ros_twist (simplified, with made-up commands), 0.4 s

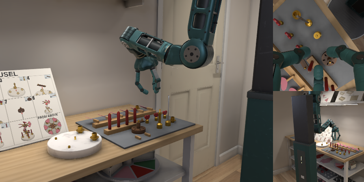R 348 -98 982, -16 -20 -97, -16 97 -18, 34, tips 0 -25 152, 22 13 152, -22 13 152. Base. Camera -190 739 1162, 59 -79 -18, -80 -60 0

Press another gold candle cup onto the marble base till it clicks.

twist: {linear: {x: -0.065, y: -0.239, z: -0.032}, angular: {x: -0.06, y: -0.05, z: -0.36}}
gripper: {position: 0.035}
thumb: {thumb_x: 0.000, thumb_y: 0.000, thumb_z: 0.000}
index: {index_x: 0.000, index_y: 0.000, index_z: 0.000}
middle: {middle_x: 0.000, middle_y: 0.000, middle_z: 0.000}
cmd_vel: {linear: {x: 0.000, y: 0.000}, angular: {z: 0.000}}
